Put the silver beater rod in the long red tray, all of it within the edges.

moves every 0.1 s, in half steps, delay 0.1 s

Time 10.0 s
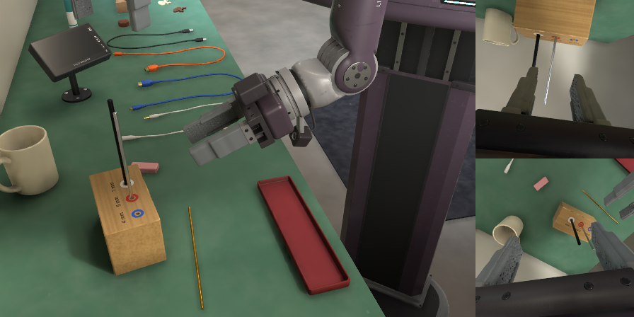C536 R456557406500600500585500448094e498453437 L481592382410539480522500402045e549503397

hold
L504498499
L506496501
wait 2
L500498500500500503489
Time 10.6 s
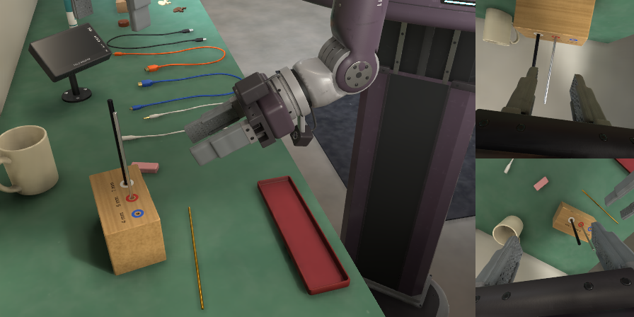C536 R456557406500600500585500448094e498453437 L481592382410539480522500402045e549502397

L486500498499500508500
L472500496497500515484
L459500493496500524500
L454500493494502528495
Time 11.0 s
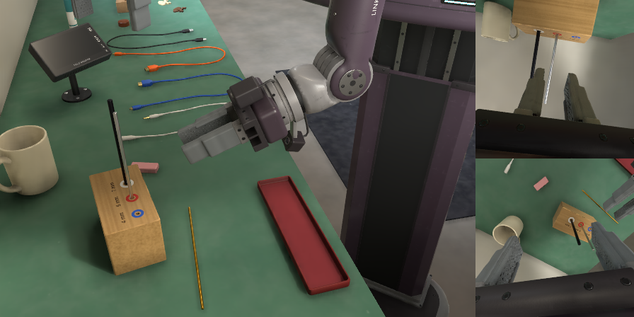C536 R456557406500600500585500448094e498453437 L477593382408533480522500402029e548507397

L455498494494502528500
L459498493494500525496
L465498494494500522500
L468498495498500520500
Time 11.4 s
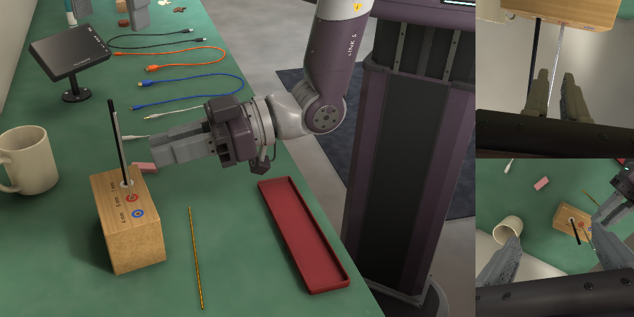C536 R456557406500600500585500448094e498453437 L466593380403512479521500402020e545523397

L472498494498500517500
L476496496497500512500
L479496496498500507500
L482498496
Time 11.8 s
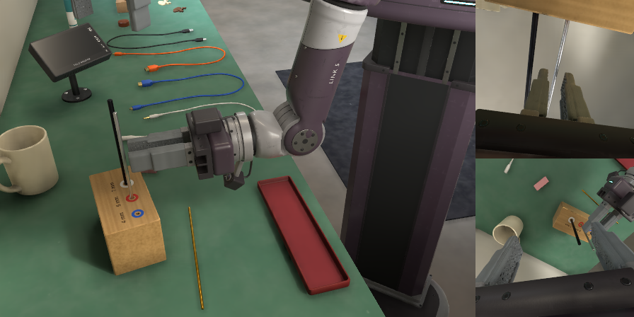C536 R456558406500600500585500448094e498453437 L460593379402501479521500402020e544529397

L490498497
L500498500
hold
L503498500500500500480
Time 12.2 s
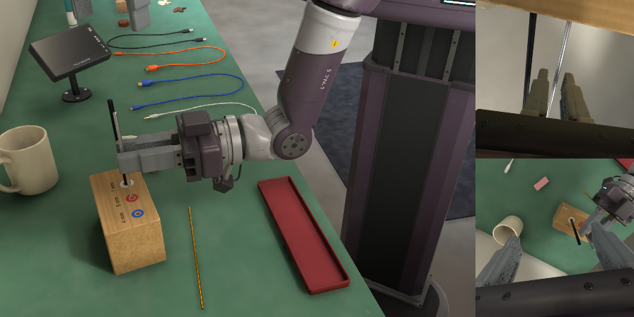C536 R456558406500600500585500448094e498453437 L457593378402500479521500402020e544531397

hold
hold
hold
hold
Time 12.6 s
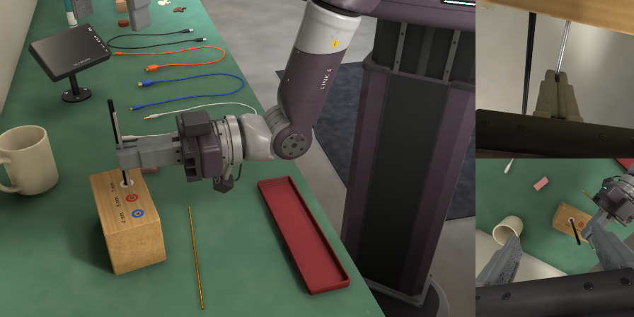C536 R456558406500600500585500448094e498453437 L457593378402500479521500402004e544531397

hold
L502474503
L504450502
L503436500
L503428500
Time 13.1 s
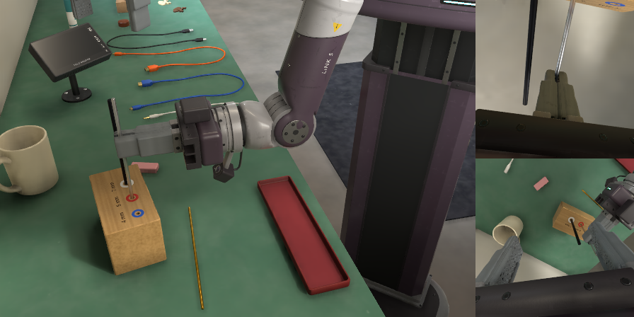C536 R456558406500600500585500448094e498453437 L457587378402501479521500402004e543526397

L503430500502500499500
L506438501503500490500
L513456500504500479500
L522474498508500468500
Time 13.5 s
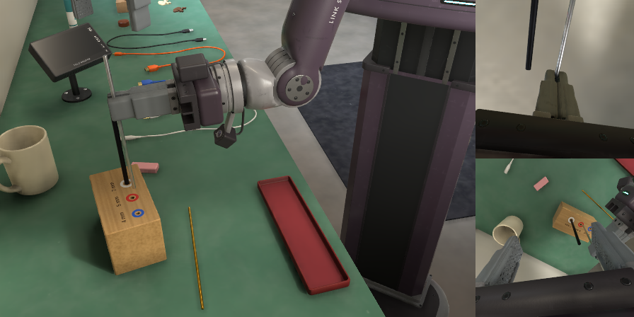C536 R456558406500600500585500448094e498453437 L458572378403509479521500402004e546505397

L529486498514498466500
L534492499520494467500
L536498497525492470500
L536502497528490474500
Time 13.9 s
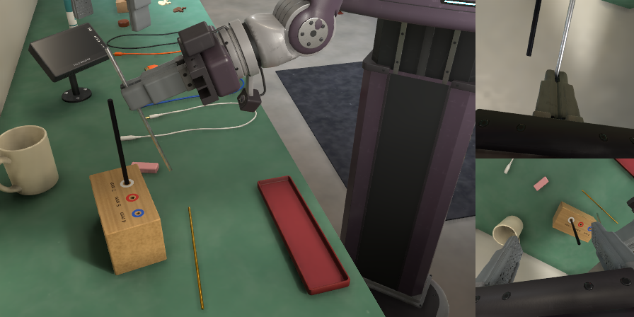C536 R456557406500600500585500448094e498453437 L464571378408532479524507403004e550493397

L536504497528488478500
L538506496530486480500
L538508496530484480500
L538508496529482482500
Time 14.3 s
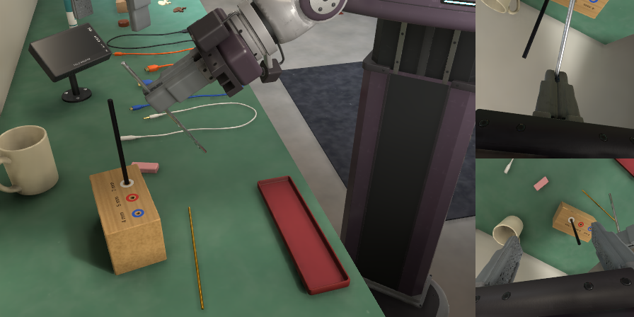C536 R456558406500600500585500448094e498453437 L472573377418553480537524410004e554482397

L539508498528480484500
L539510498528478484500
L536512497529476485500
L538512496529476485500
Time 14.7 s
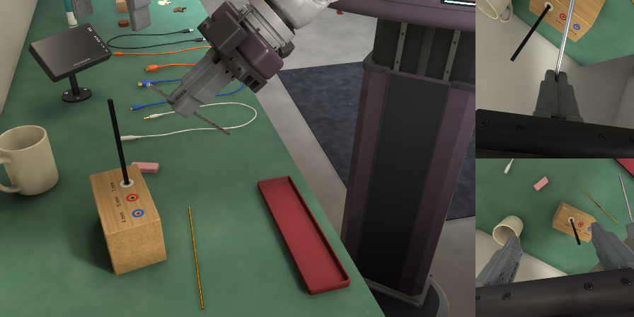C536 R456557406500600500585500448094e498453437 L479575376427565481552535422004e556478397

L538512496526476485500
L540514497525476486500
L539516498525474486500
L539516498523474484500
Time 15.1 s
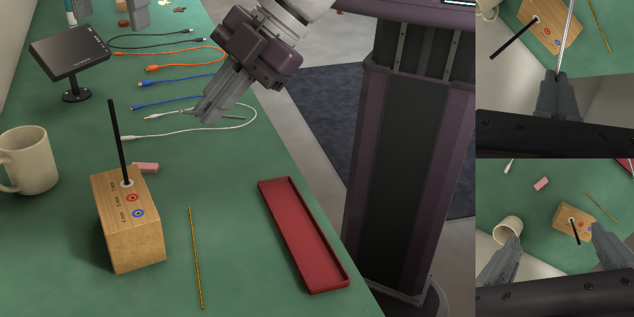C536 R456558406500600500585500448094e498453437 L488579375440578483571543445004e558475396

L540518497522474486500
L539518495522472486500
L540520497521472484500
L543522497519472482500
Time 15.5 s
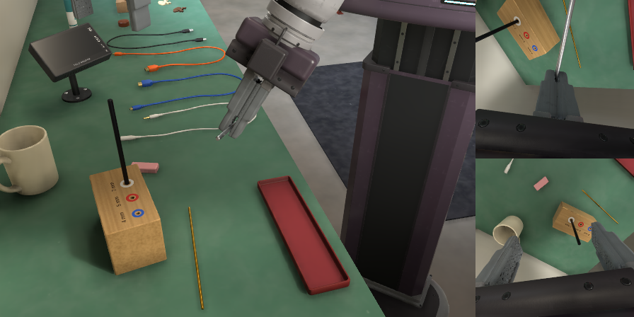C536 R456557406500600500585500448094e498453437 L495583374451586485584542466004e559474395

L545524496518472484500
L545526496518470484500
L545528496517470482500
L545532496515472481500
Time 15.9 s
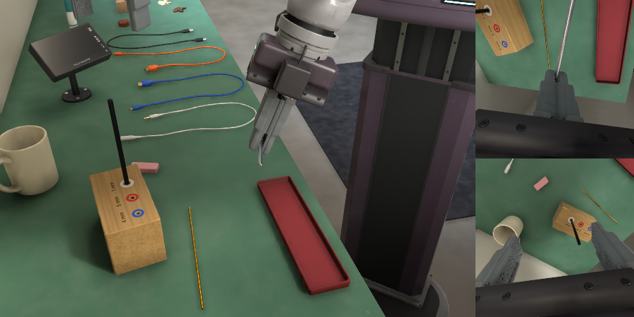C536 R456557406500600500585500448094e498453437 L504589373465593488594534491004e558475393

L548538496516472478500
L548540493516474478500
L545542496513478477500
L543546497510480477500
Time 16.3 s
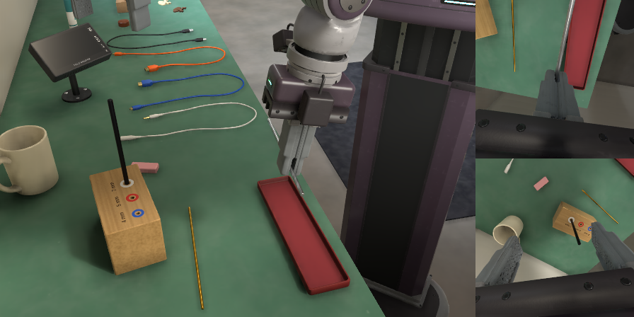C536 R456558406500600500585500448094e498453437 L514597372483598494597518514004e555479389

L536548497508486478500
L527546499508492481500
L517542499506494488500
L510536500
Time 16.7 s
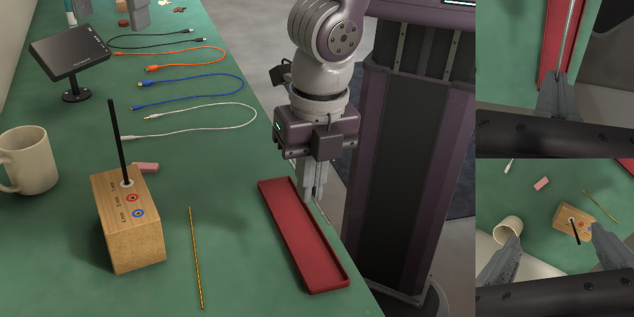C536 R456558406500600500585500448094e498453437 L521608372500600500597500524004e551488385

L507520499
hold
hold
hold
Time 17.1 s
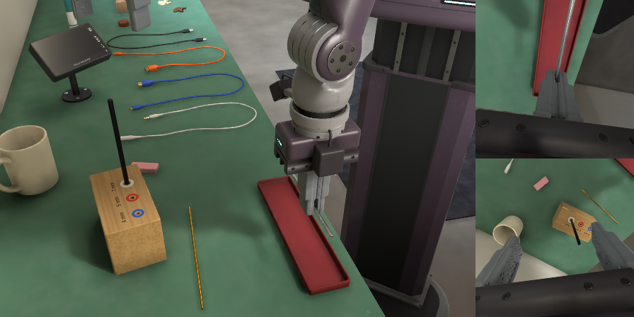C536 R456557406500600500585500448094e498453437 L521612371500600500597500525004e549492384

L500522503
L498544504
L498548504498502501500
L500544503
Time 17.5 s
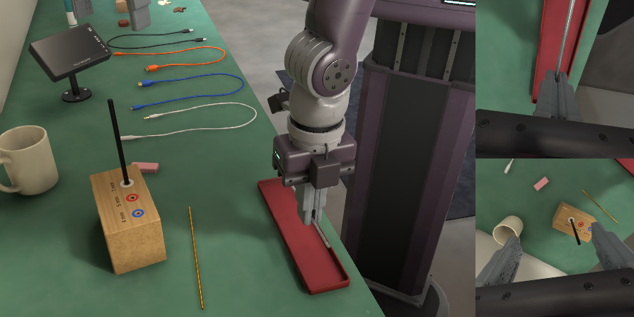C536 R456558406500600500585500448094e498453437 L521620372500600500597500524004e547499384

L501540502
L502534503
Re499498498 L501528502e502530499
L503520500
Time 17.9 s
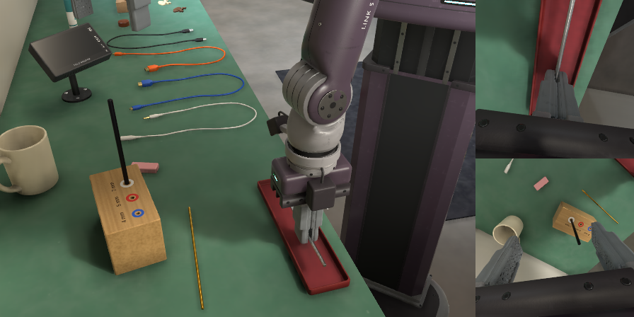C536 R456557406500600500585500448094e498453437 L521628372500600500597500524004e545505383

L503510500
hold
hold
hold
L503498500500502500514
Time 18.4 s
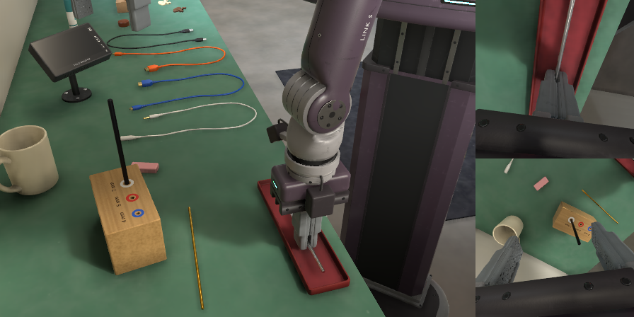C536 R456557406500600500585500448094e497453437 L520630372500600500597500524004e546508383

hold
hold
hold
L503490500
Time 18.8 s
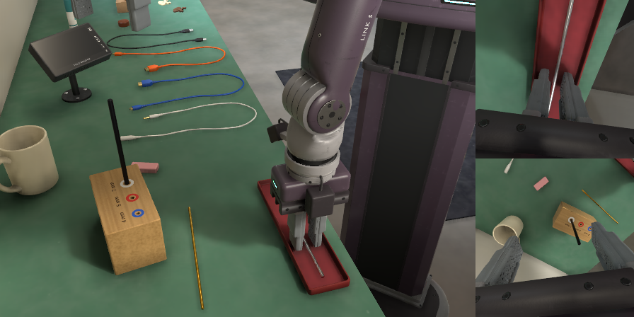C536 R456557406500600500585500448094e497453437 L520630372500600500597500523018e546508383

L503472500
L503450500
L504432502
L502424503502498499540
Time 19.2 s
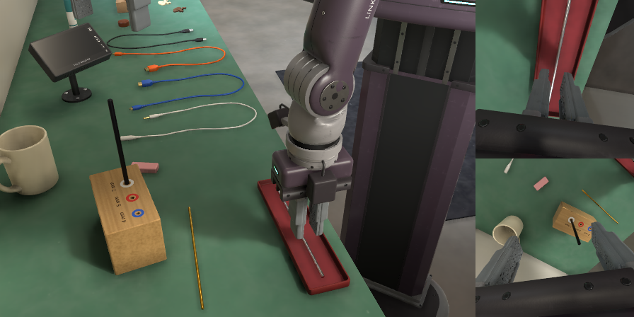C536 R456558406500600500585500448094e497453437 L521622372500600499597501523018e547502384

L501422502502498499540
L502428499500500500540
L503438500500500500540
L503460500502500499536
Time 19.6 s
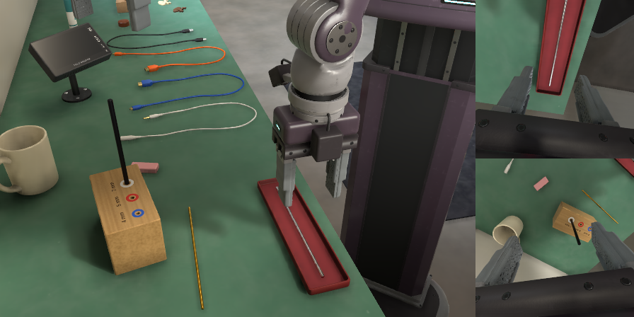C536 R456558406500600500585500448094e497453437 L521606372499600499597501523072e551488385

L503482500
hold
hold
hold
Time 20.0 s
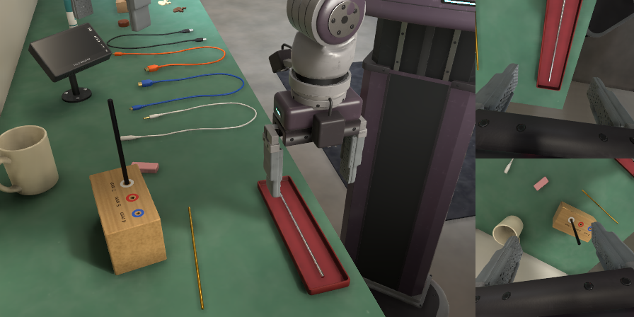C536 R456558406500600500585500448094e497453437 L521602372500600500597500523094e553484386

hold
hold
hold
hold
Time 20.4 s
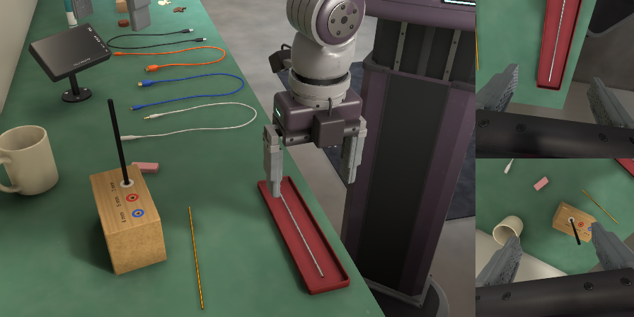C536 R456557406500600500585500448094e497453437 L521602372500600500597500523094e553484386

hold
hold
hold
hold
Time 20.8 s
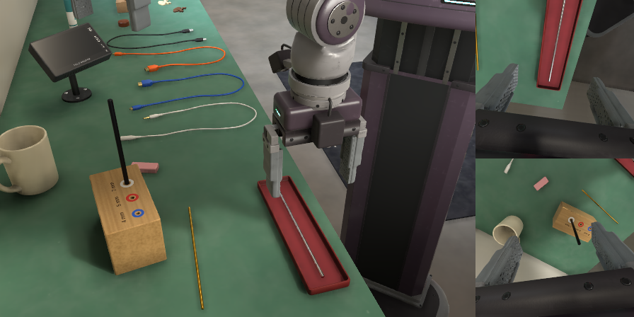C536 R456558406500600500585500448094e497453437 L521602372500600500597500523094e553484386

done
